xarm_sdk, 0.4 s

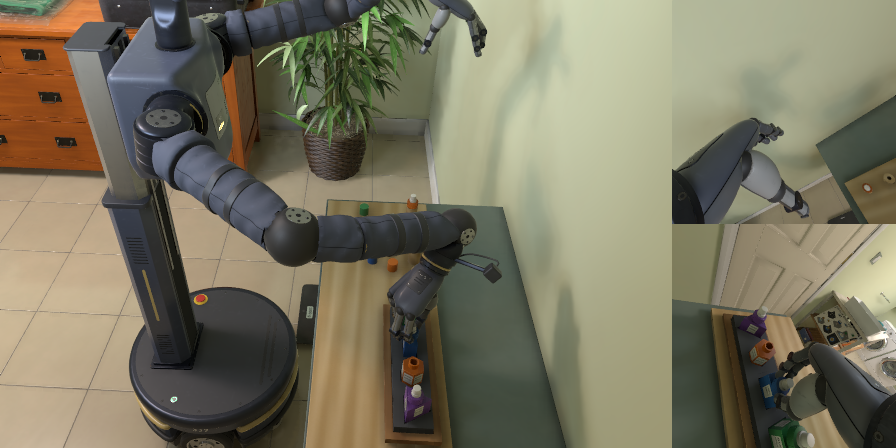R 543 -412 99, 0 0 -100, -72 -69 0, 19, tips 11 30 124, 24 63 125, 6 65 125, -10 43 56, -22 41 51. L 625 76 450, 0 0 -100, -100 0 0, 96, tips 15 12 123, 21 -106 124, 4 -106 125, -13 -107 122, -28 -104 102. Base. Camera 398 -1105 985, -1 75 -66, 100 3 2
right.set_servo_cartesian([543.3, -412.1, 99.4, -179.9, -0.1, -46.2])
right.set_gripper_position(164)
right.move_thumb(11.3, 30.3, 123.8)
right.move_index(23.9, 62.8, 124.9)
right.move_middle(5.7, 64.7, 125.3)
right.move_ring(-9.8, 42.7, 56.1)
right.move_little(-21.5, 41.4, 50.7)
left.set_servo_cartesian([625.5, 76.1, 450.0, 180.0, 0.0, -90.0])
left.set_gripper_position(850)
left.move_thumb(15.1, 12.0, 123.1)
left.move_index(21.1, -105.7, 124.2)
left.move_middle(4.0, -106.2, 125.3)
left.move_ring(-12.5, -106.9, 121.5)
left.move_little(-28.1, -104.4, 102.2)
base.move(0.0, 0.0, 0.0)

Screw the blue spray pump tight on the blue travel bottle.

right.set_servo_cartesian([543.1, -411.9, 99.6, -179.9, -0.1, -49.3])
right.set_gripper_position(180)
right.move_thumb(10.7, 28.5, 123.9)
right.move_index(24.2, 64.7, 124.8)
right.move_middle(5.8, 66.4, 125.4)
right.move_ring(-10.0, 43.0, 56.6)
right.move_little(-21.2, 40.8, 51.2)
left.set_servo_cartesian([625.1, 76.0, 450.4, 180.0, 0.0, -90.0])
base.move(0.1, 0.0, 0.0)
